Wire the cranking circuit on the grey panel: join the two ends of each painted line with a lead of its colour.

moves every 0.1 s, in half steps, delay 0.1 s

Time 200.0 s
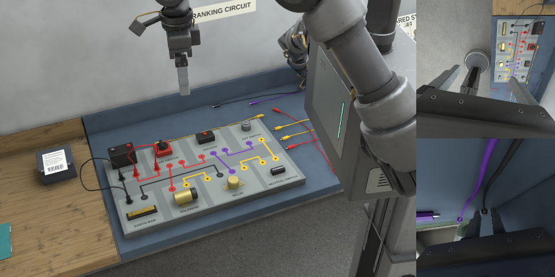C539 R609780698545564562419500559016e563690614 L475638477500600500488500599110e531563430

hold
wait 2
R499486498
R495470496498500501500
R485446486
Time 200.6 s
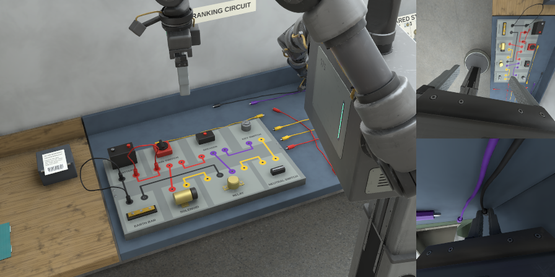C539 R608779698545564562419500559013e562689614 L476638477500600500488500599110e531563430

R471430469494500502500
R452418445490500502500
R439416426485500503500
R427422409483500500500
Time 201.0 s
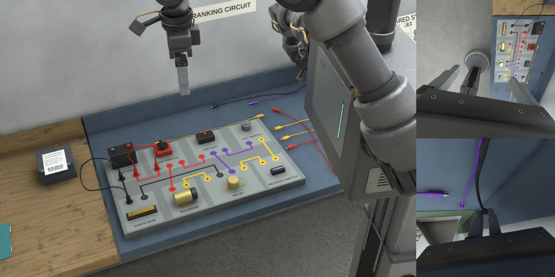C539 R600764689544568559419502558013e554660625 L475638477500600500488500599110e531563430

R422430401481502496500
R417440397478504496500
R414446394477506494500
R413452392477508494500
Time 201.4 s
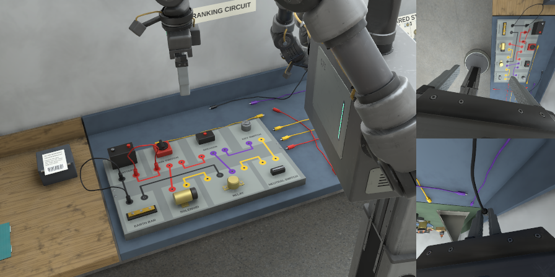C539 R587753672546574550420510559013e556642627 L476638477500600500488500599110e531563430

R412456391477512494500
R412460391476514497500
R410464387476516500500
R410470387475516503500
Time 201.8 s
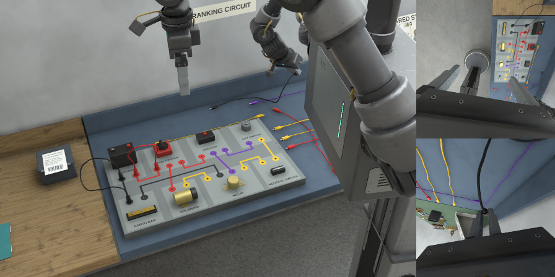C539 R571745652550579535424521562013e559634627 L475638477500600500488500599110e531563430

R410474387476518507500
R410480387475520513500
R409486386476520519500
R410492385477520526500
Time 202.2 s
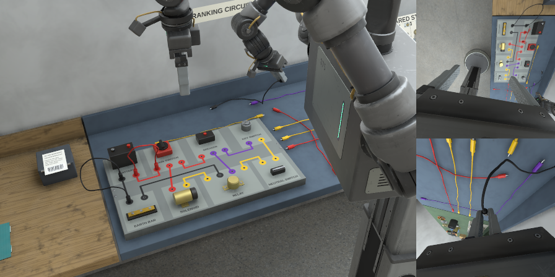C539 R554740631548586517430526566013e558634627 L475638477500600500488500599110e531563430

R410496385477520530500
R411500386476520536500
R413506388476518539500
R414512389475516544500
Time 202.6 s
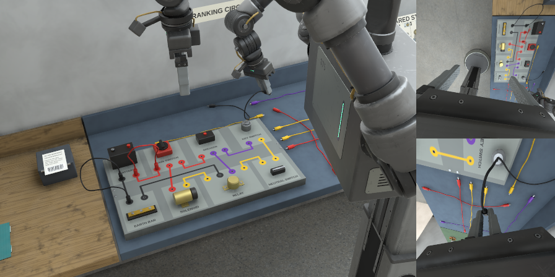C539 R535740607527596497433521572013e558633627 L475638477500600500488500599110e531563430

R415514391476514546500
R415516391475512549500
R416518390476512550500
R416520390476510550500
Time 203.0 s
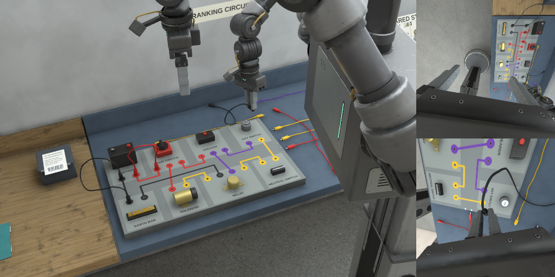C539 R521742589501599483434513574013e559633627 L476638477500600500488500599110e531563430

R419520390477508548500
R420522385478506545500
R424522383478506542500
R427526378479504539500
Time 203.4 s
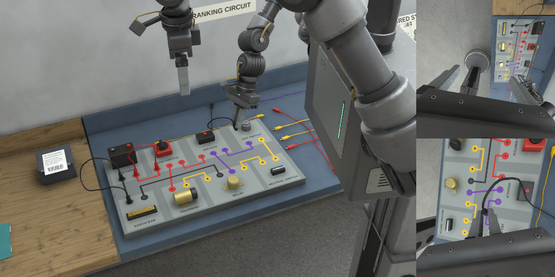C539 R506746568471591470435504576013e555639627 L476638477500600500488500599110e531563430

R433534379480502534500
R450554396484500526500
R465574417488500518500
R482578449492500510500e457586469
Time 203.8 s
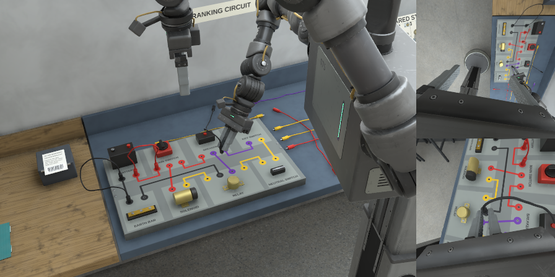C539 R495754547454579460435500576013e544656624 L475638477500600500488500599110e531563430

R493564476
R498540494
R501522497
hold
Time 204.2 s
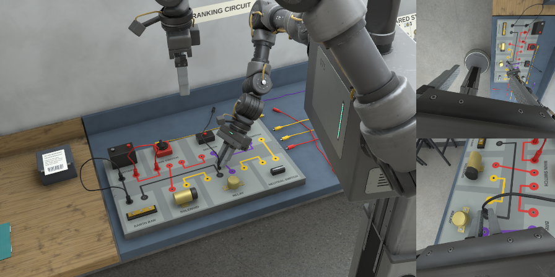C539 R493764543451577458435500576013e538669619 L475638477500600500488500599110e531563430

hold
hold
R502512499
R502524499
R502526499
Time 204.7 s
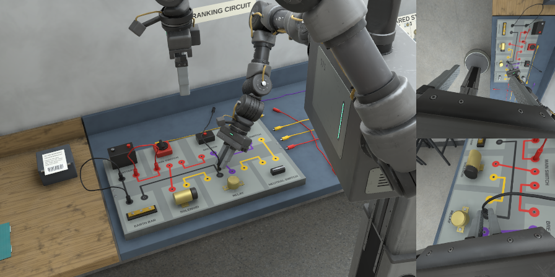C539 R493765543451577458435500576013e537670619 L475638477500600500488500599110e531563430

R500520500
R502514499
R502514499
R502510499
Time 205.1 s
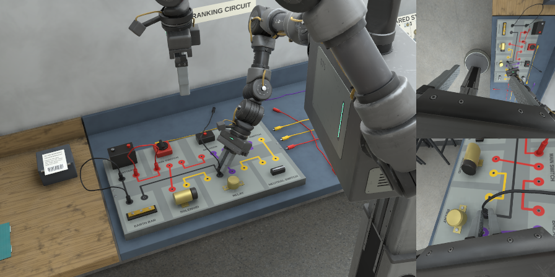C539 R493770543451577458435500576013e537673617 L475638477500600500488500599110e531563430

R502508499500500500500
hold
hold
hold
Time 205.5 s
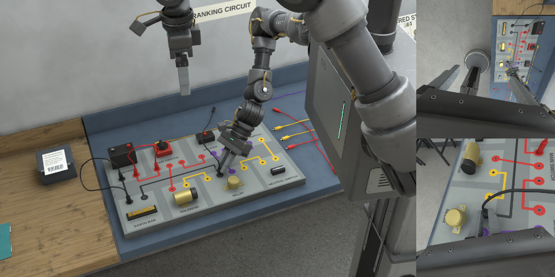C539 R493770543450576458436500577013e537674617 L476638477500600500488500599110e531563430

R502512499
R502516499
R502520499
R502518499
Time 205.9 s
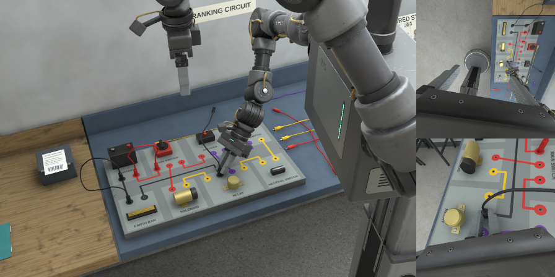C539 R493771543450576458436500577013e537675617 L476638477500600500488500599110e531563430

hold
hold
hold
R502512499
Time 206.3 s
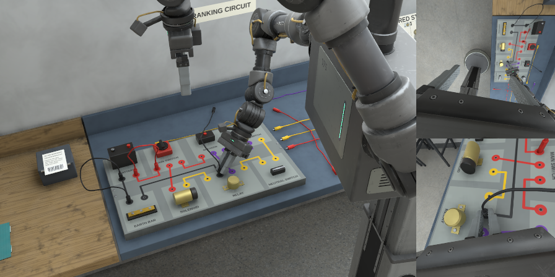C539 R493771542450575458436500577013e537675617 L476638477500600500488500599110e531563430

R502506499
R502502499
R502500499
hold
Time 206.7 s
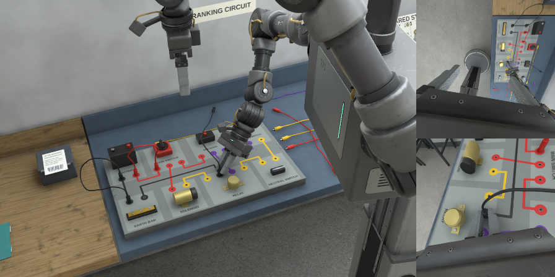C539 R493771542450576458436500577013e537675617 L475638477500600500488500599110e531563430

hold
R502500499500500500515
hold
hold
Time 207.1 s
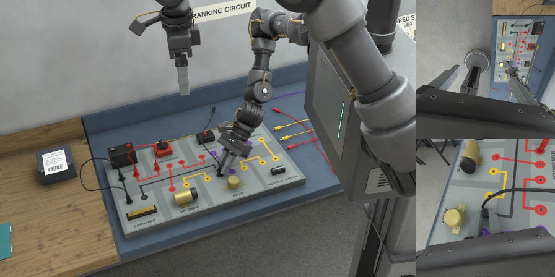C539 R493771542450576458436500576028e537675617 L475638477500600500488500599110e531563430

hold
R499496503
R507480510
R515460521502500499500
R523434550506498498500
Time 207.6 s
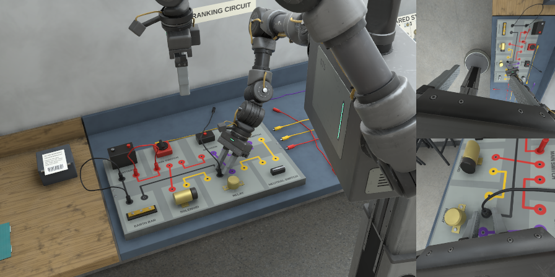C539 R493770543451576458436500576028e537673617 L475638477500600500488500599110e531563430

R523422582515496497500
R512434609531488496500
R497458619548480491500
R484484621560472488500
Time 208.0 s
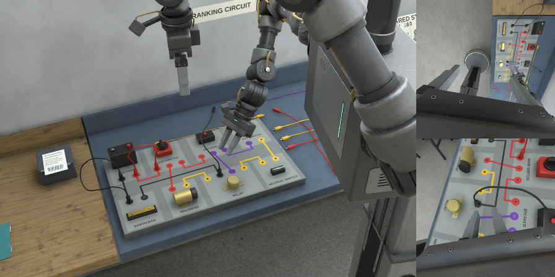C539 R497757559454582467432491573028e547653625 L476638477500600500488500599110e531563430

R477498621567468485500
R474510613569468484500
R473512609570470481500
R477514604570476478500
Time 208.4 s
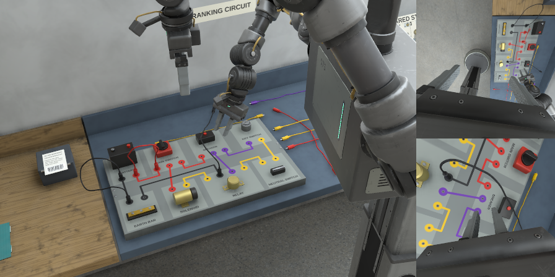C539 R493756582466594497418472549028e544651625 L475638477500600500488500599110e531563430

R479512602569480474500e422548471
R481512599567484470500e410550465
R482510600565488467500e405554454
R485510598561494465500e402552446
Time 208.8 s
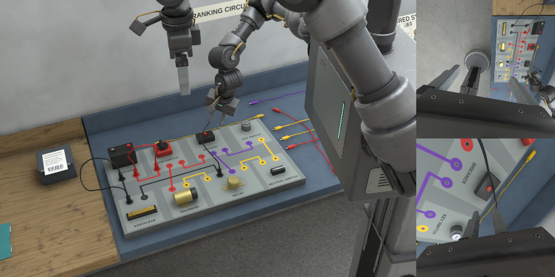C539 R490758599478593530409470527028e534657621 L476638477500600500488500599110e531563430

R490510597557498463500e399542439
R490514602553502461500e397532433
R493520609548504460500e404528428
R493534612538506467500e428530438
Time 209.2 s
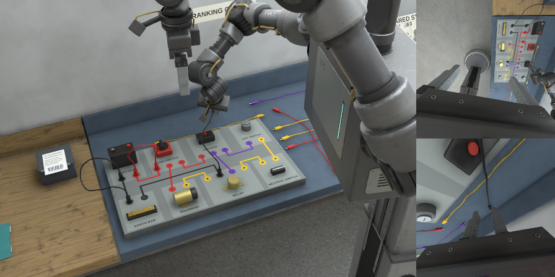C539 R488761620501577564402488516028e512666608 L475638477500600500488500599110e531563430

R494544604523504477500e459534455
R496550578511502488500
R498548550
R498536521502498499500
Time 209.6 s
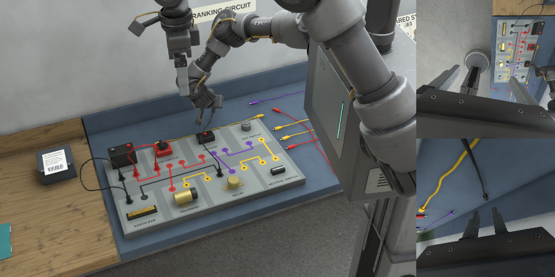C539 R487769638513566574402500518028e507672601 L475638477500600500488500599110e531563430

R500520507
R499508498
hold
hold
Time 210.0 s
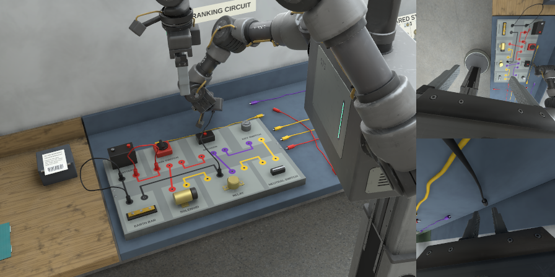C539 R487772640513566574402500517028e507674600 L475638477500600500488500599110e531563430

hold
R501510512
R502520520503498501500
R505530528
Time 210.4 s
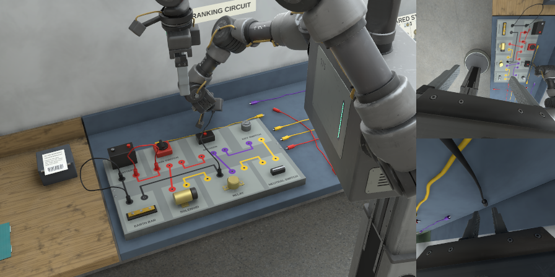C539 R487774641513566574402500517028e507675600 L476638477500600500488500599110e531563430

R504532527503496501500
R503530525
R503524518
R501512509
